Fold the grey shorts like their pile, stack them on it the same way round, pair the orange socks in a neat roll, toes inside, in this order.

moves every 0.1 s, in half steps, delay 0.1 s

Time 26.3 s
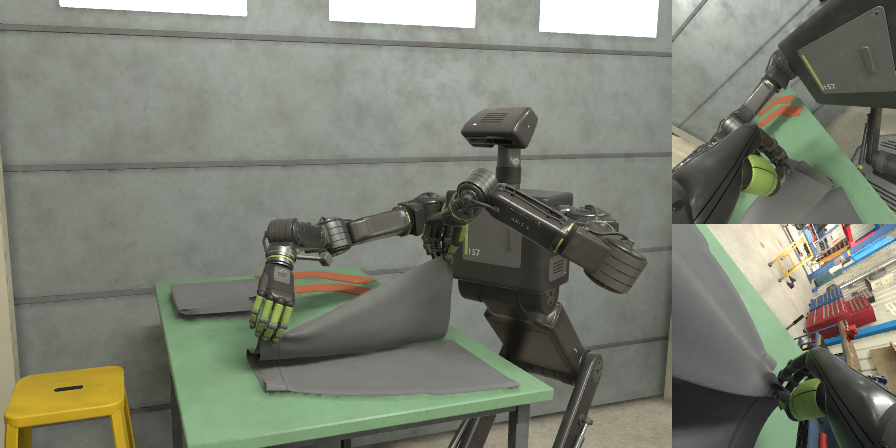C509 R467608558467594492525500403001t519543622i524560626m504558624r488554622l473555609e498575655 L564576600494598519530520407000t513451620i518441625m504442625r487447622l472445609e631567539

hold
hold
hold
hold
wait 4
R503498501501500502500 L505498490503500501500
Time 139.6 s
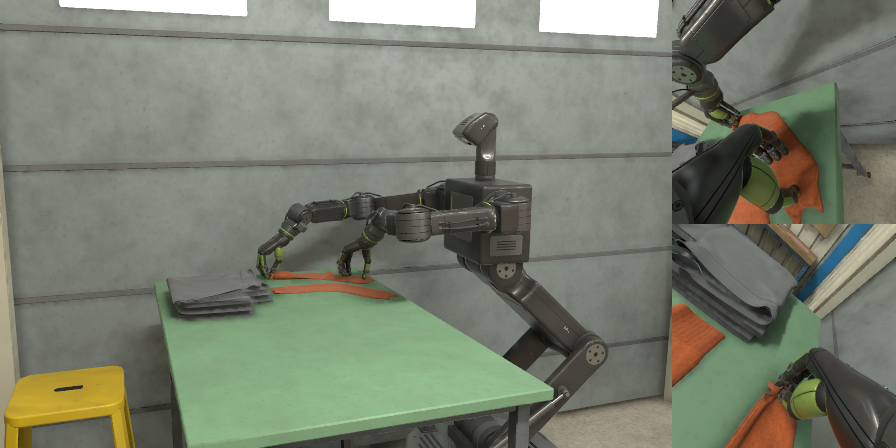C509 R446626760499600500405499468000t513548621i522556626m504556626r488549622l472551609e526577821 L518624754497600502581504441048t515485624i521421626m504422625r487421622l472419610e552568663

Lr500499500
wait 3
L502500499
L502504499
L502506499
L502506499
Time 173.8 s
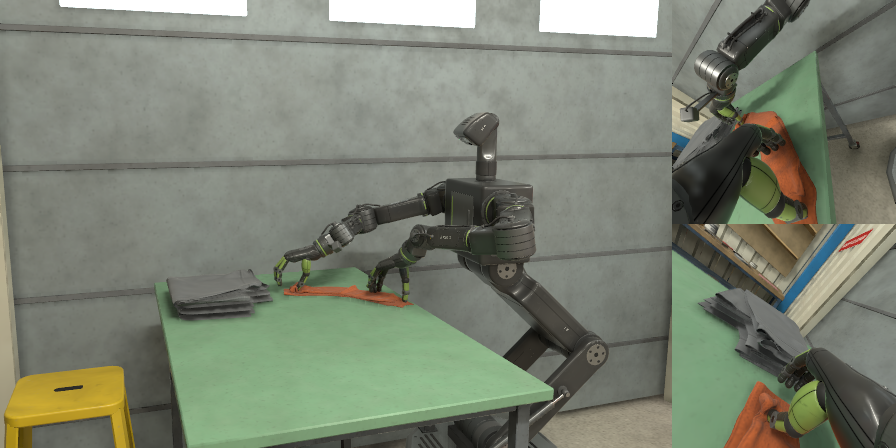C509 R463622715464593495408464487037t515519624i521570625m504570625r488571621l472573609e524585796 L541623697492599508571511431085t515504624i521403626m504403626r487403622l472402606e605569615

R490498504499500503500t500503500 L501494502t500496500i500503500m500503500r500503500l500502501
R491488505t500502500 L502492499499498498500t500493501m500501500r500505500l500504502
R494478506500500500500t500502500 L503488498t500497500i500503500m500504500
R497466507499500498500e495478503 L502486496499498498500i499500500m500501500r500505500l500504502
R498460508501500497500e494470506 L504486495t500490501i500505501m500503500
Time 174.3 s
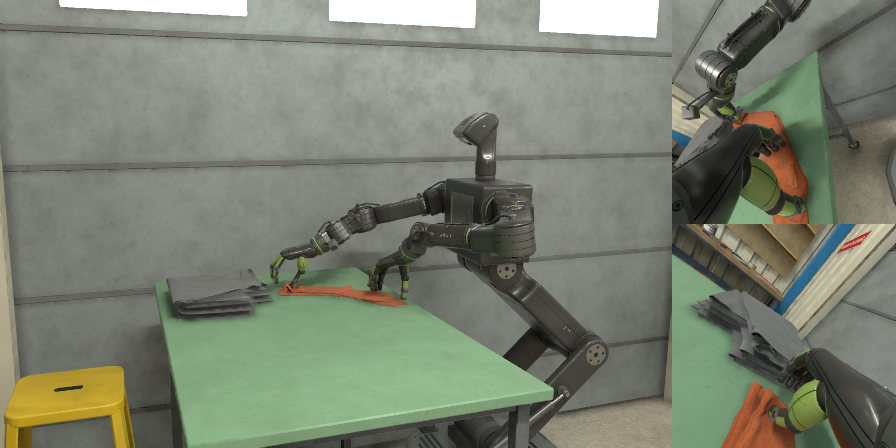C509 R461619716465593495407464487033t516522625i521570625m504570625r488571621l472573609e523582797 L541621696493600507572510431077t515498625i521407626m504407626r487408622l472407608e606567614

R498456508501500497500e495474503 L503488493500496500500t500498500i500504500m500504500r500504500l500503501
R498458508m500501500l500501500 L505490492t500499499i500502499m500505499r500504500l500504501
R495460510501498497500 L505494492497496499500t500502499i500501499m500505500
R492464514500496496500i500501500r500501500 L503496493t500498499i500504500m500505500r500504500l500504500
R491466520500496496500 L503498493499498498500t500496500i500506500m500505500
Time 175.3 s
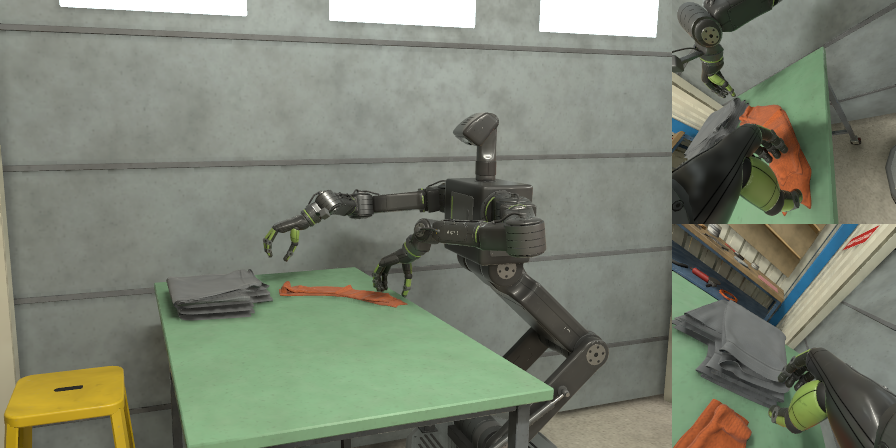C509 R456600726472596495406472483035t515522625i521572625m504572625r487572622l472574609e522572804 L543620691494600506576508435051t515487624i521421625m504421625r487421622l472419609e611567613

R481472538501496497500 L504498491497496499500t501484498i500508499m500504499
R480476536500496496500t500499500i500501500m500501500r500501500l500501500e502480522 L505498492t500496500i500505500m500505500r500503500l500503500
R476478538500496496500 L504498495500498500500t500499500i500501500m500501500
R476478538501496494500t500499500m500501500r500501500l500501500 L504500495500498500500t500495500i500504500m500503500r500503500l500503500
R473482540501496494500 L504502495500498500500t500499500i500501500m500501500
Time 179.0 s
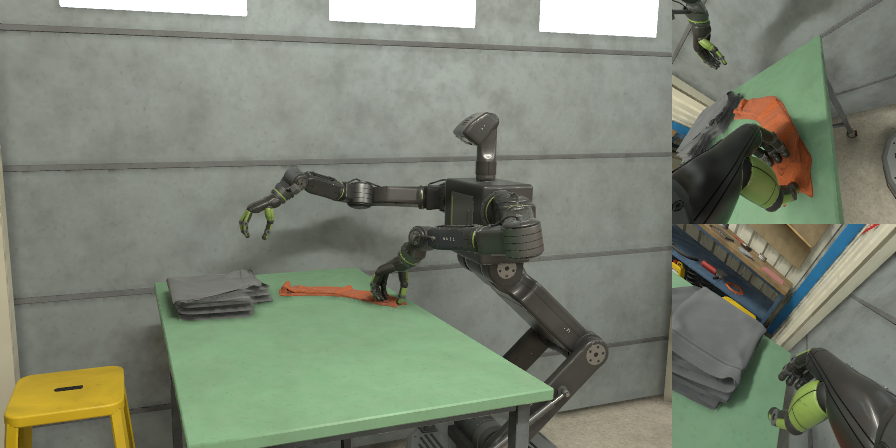C509 R436590749483598495405482473040t515519625i521574626m504574625r487575622l472576609e522564809 L540625688497600503574504433035t515479624i521428625m504428625r487428622l472427609e609568614

L503504501t501486497i500506499m500503499r500504500
Lt500498500i500501500m500501500r500502500l500502500
L503504501t500497500i500503500m500502500r500502500l500502500
L503504501t500504502i500499501m500499501
L503506501t500496499i500503500m500501500
Lt500501500i501500500m500499500r500501500l501501500
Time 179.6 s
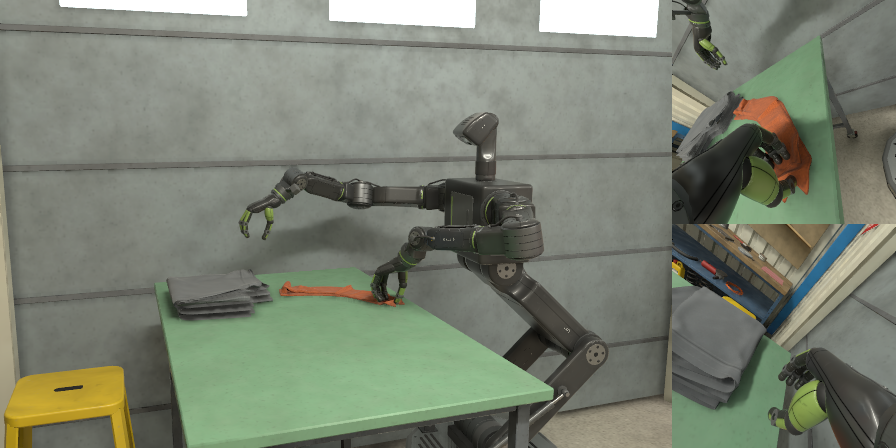C509 R436590750483598495405482473040t515519625i521574626m504574625r487575622l472576609e522564809 L540625688496600503574505433023t515469623i521432625m504431624r487434622l472432609e610568614

Lt500495499i500503499m500501500r500502500l501502500
L503506501t500503501i500502500m500503501r500499500l500499500
Li500502501r500499500l500499500
Lt500500501i500499501m500499501r500501500l500501500
Lt501490498i500504499m500501500
Lt500499500i500502500r500504500l500504500
L502506499t500496499i500505500m500503500
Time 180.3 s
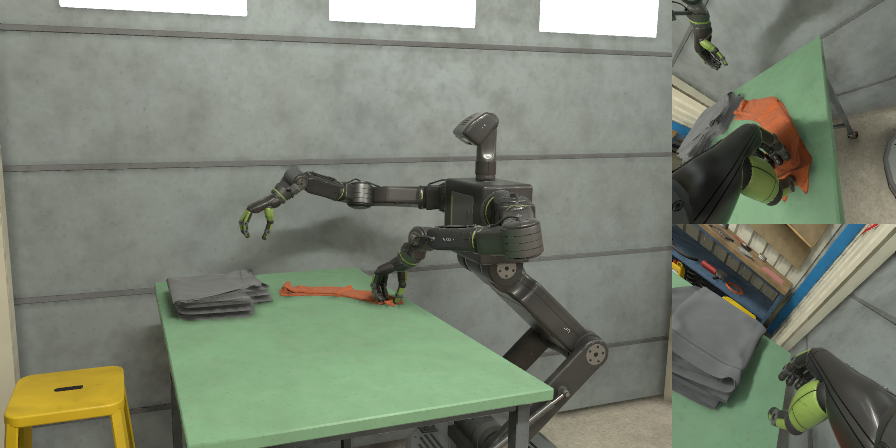C509 R436590750483598495405482473040t515519625i521574626m504574625r487575622l472576609e522564809 L540625688496600503574505433016t516465623i521434625m504433625r487436622l473434609e609568614

Lt499503501i500499500m500499500r500501500l500501500
Lt500495499i500502499m500501500r500501500l500501500
Lt500502501i500501500m500500501r500502500l500502500
Lt501494498i500506499m500502500
L503506501t501487495i500510498m500504499
Lt500501500i500499500m500499500
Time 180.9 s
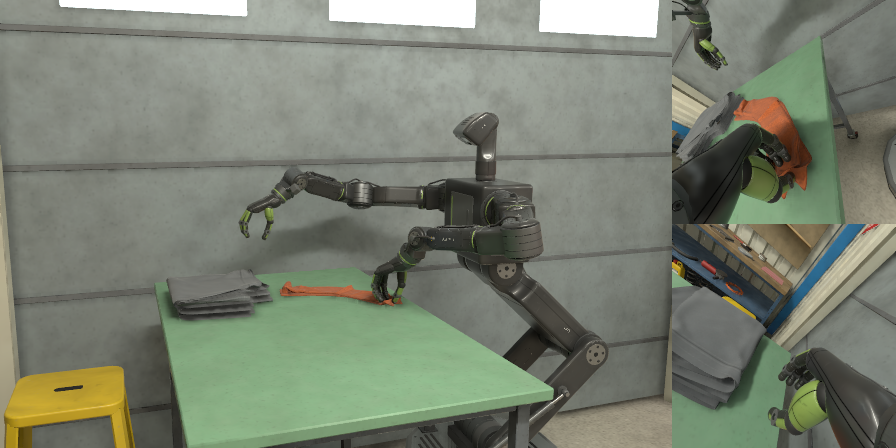C509 R436590750483598495405482473040t515519625i521574626m504574625r487575622l472576609e522564809 L540625688496600503574505433010t516462622i521438624m504436624r487439622l472438609e609568614

Lt500499500i500499500m500500501
Lt499508503i500497501m500498501r500501500
Lt500497499i500502500m500500501
Lt501487495i500507498m500503499
Lt502482493i500509498m500504499l500501500
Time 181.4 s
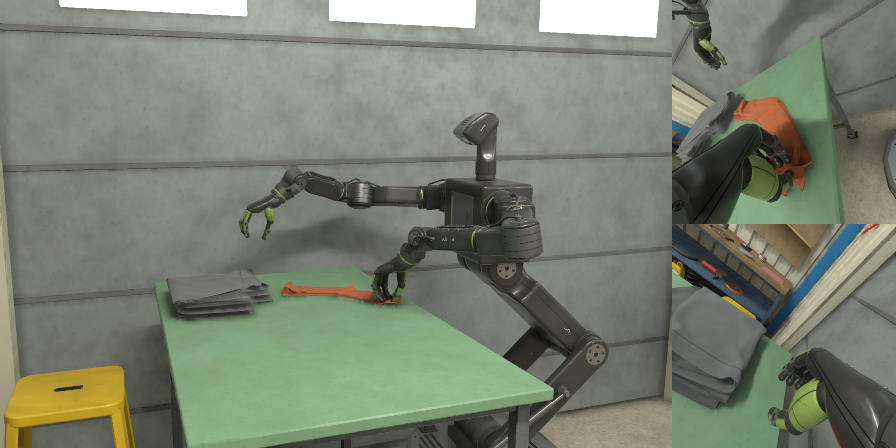C509 R436590750483598495405482473040t515519625i521574626m504574625r487575622l472576609e522564809 L540625688496600503574505433003t516457621i521441623m504438624r487441622l472438609e609568614

Lt499510504i500498502m500501502r500498500l500499500
Lt500508504i500497502m500498502r500501500l500501500
L503506498t501500501i500501500m500500501r500502500l500503500
L502508499t500510502i500495501m500499501r500499500l500499500
Lt499509502i500497501m500501501r500499500l500499500
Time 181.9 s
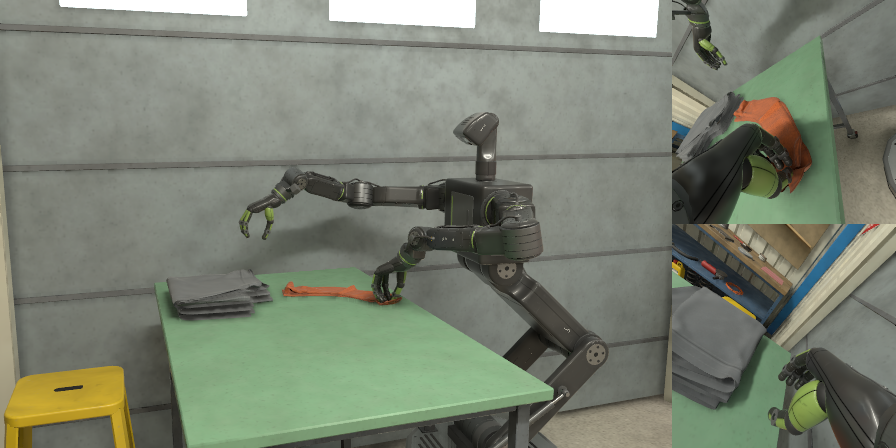C509 R436590750483598495405482474040t515519625i521574626m504574625r487575622l472576609e522564809 L540625688496600503574505433001t516458622i521443624m504440624r487441622l472439609e609568614

L503506501t499511503i500497502
Lt500503501i500496501m500498501r500503500l500503500
Lt501494499i500501500m500499500r500504500l500504500
L503506498t500501500i500499500r500505500l500505500
Lt501494498i500503500m500502500
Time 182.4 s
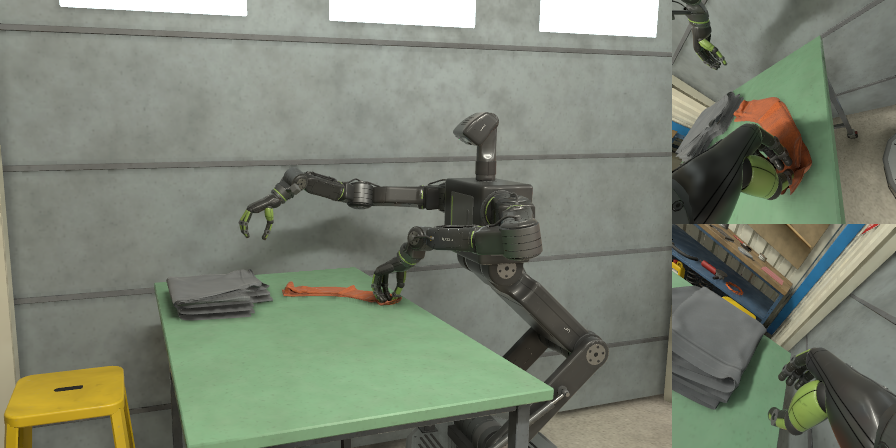C509 R436590749483598495405482473040t515519625i521574626m504574625r487575622l472576609e522564809 L540625688496600503574505433002t515459623i521443624m504441624r487444622l472442609e609568614

Lt501489495i500506498m500504499
Lt501488495i500507498
Lt501492497
Lt500508503i500497501m500497501
L503506501t501502501i499500500m500499501
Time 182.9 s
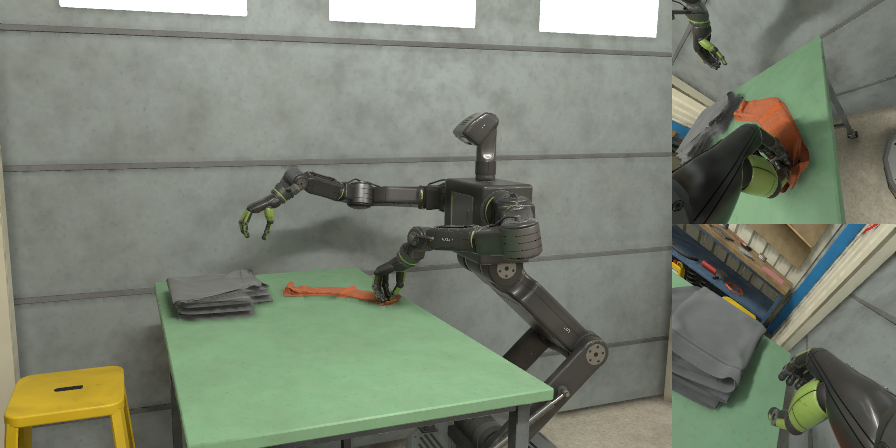C509 R436590750483598495405482473040t515519625i521574626m504574625r487575622l472576609e522564809 L540625688496600503574505433000t515455621i521445624m504444623r487446622l472444609e609568614

Lt500506503i500498501m500498502
Lt501496499i500502500m500500501
Lt502487495i500506498m500502499
Lt500506502i500499501m500500501r500498500l500498500
Lt501501501i500499500m500499501r500501500l500501500
L503504501t500503503i500500502m500501502r500505500l500505500
Li500501501m500502501
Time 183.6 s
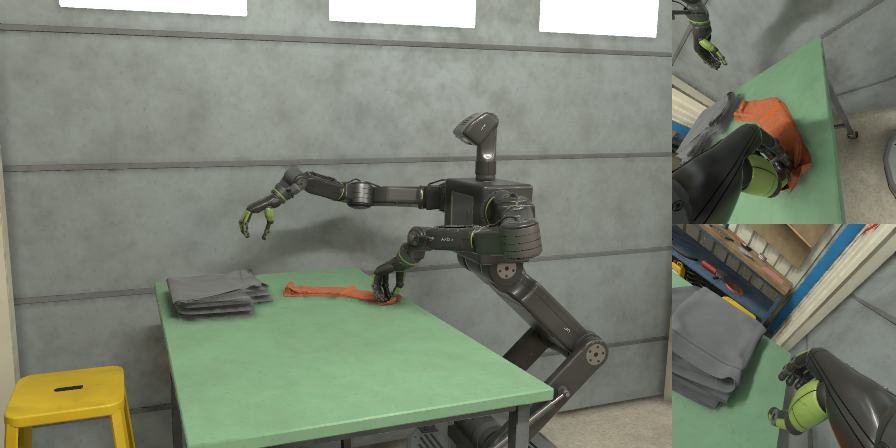C509 R436590750483598495405482473040t515519625i521574626m504574625r487575622l472576609e522564809 L539625688496600503574505433000t515456622i521446624m504445624r487446622l472444609e608568614

Lt500500502i500502501m500503501r500506500l501506500
Lt500497500i500504500m500504500
Li500505500m500505500
Lt501496500i500506499m500505500
Lm500505500
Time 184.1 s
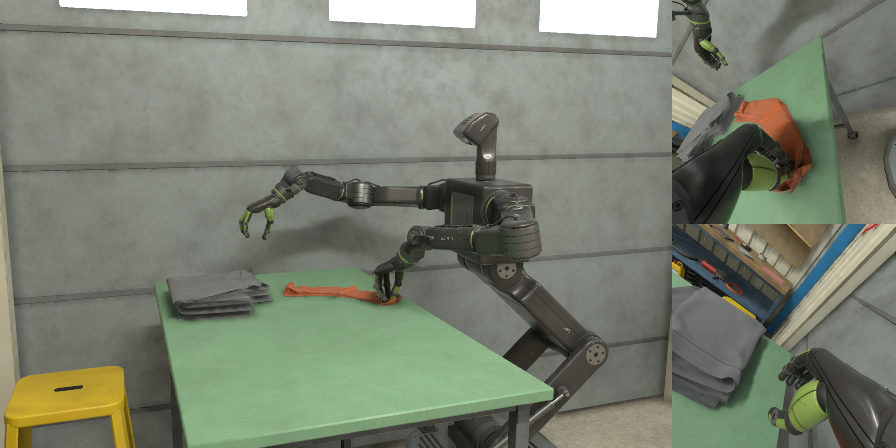C509 R436590750483598495405482473040t515519625i521574626m504574625r487575622l472576609e522564809 L539625689496600503574505433000t514457625i521448626m504449625r487453622l473451609e608568614

L503506498t502487495i499509496m500503498
Lt504471487i497518492m501508496
Lt506461479i496524488m501510494
hold
Lt505466481i495522489
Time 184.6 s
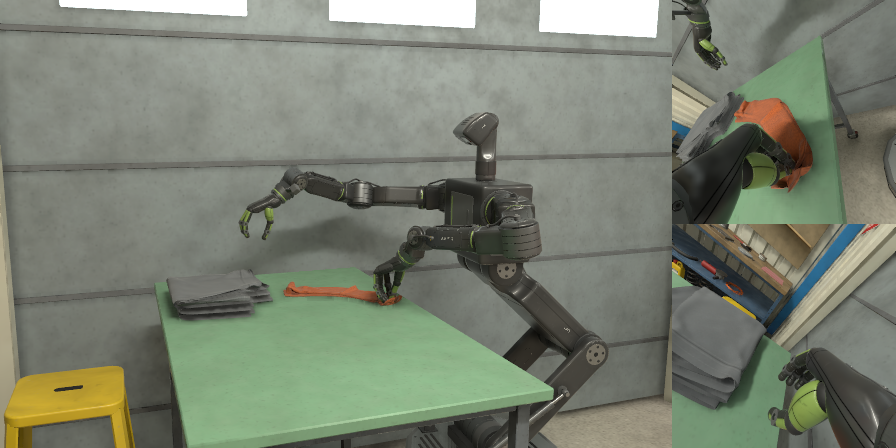C509 R436590749483598495405482473040t515519625i521574626m504574625r487575622l472576609e522564809 L539625688496600503574505433000t514450623i523450626m504452625r487453622l473451609e608568614

hold
hold
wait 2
L500506500 B499500500
L496506498 B497500500
L492504495 B494500500
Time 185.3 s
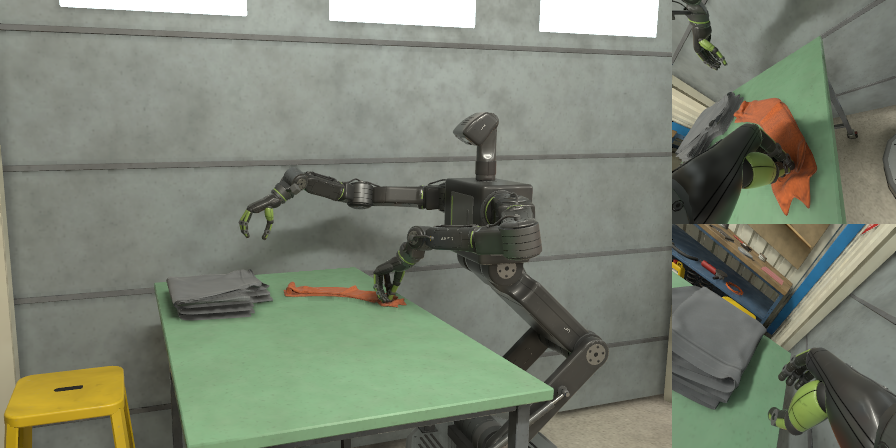C509 R436590750483598495405482473040t515519625i521574626m504574625r487575622l472576609e523564809 L539625689497600503574505433000t513450623i522450626m504452624r487453622l473451609e609568614

L487504494 B492500500
L484506493 B490499500
L480506494 B488499500
L477504493 B487499500
L476504491 B486499500
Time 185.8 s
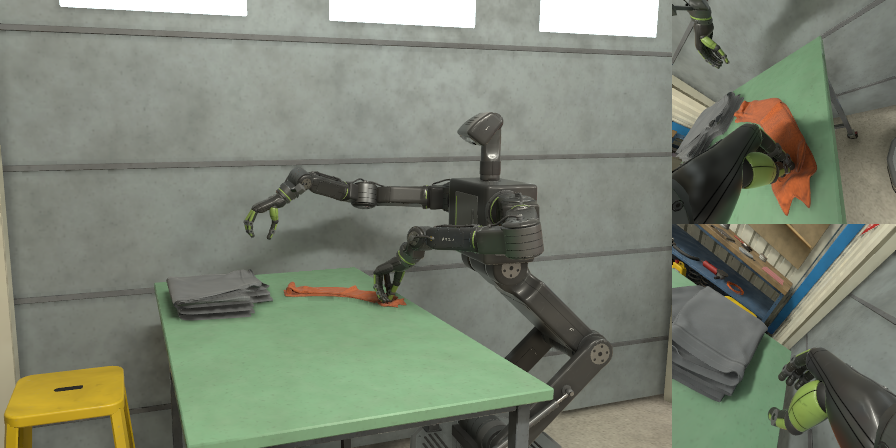C509 R441590751483598495405482473040t515519625i521574626m504574625r487575622l472576609e528564811 L539625689497600503574505433000t514450623i522450626m504452625r487453622l473451609e611568616

L473506491 B485499500
L473506491 B485500500
L474504492 B485500500
L474506492 B485499501
L476506491 B486499501
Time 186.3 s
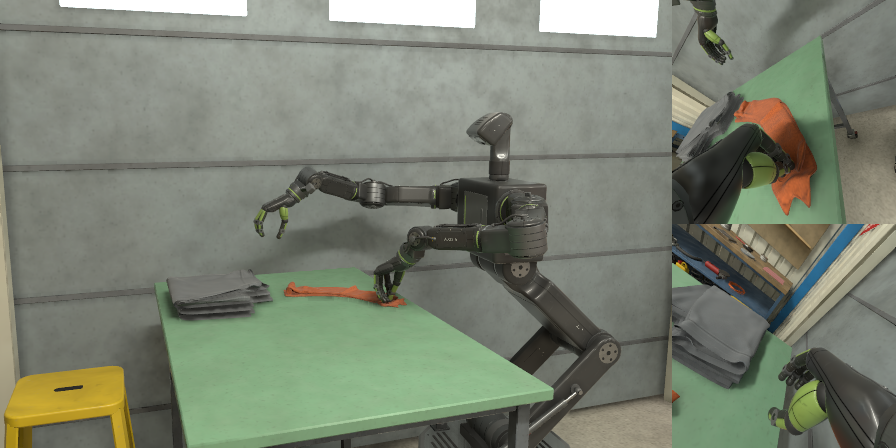C509 R449590753483598495405482473040t515519625i521574626m504574625r487575622l472576609e536564813 L539625688497600503574505433000t514449623i522450626m504452625r487453622l473451609e614569620

L479504492 B487499500
L481506493 B489500500
L485506495 B490500500
L490506495 B492500500
L495506496 B495500500
